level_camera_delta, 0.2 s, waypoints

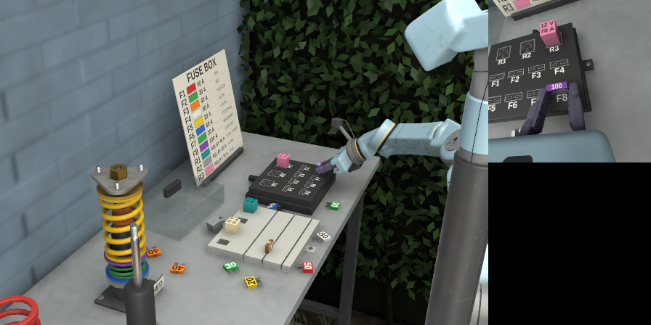R 227 765 1536, -76 56 33, 40 1 91, 31. Base. Camera 819, 0 44 90, 100 -1 0

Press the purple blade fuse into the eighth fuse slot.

R499498500500500499512 B500500500
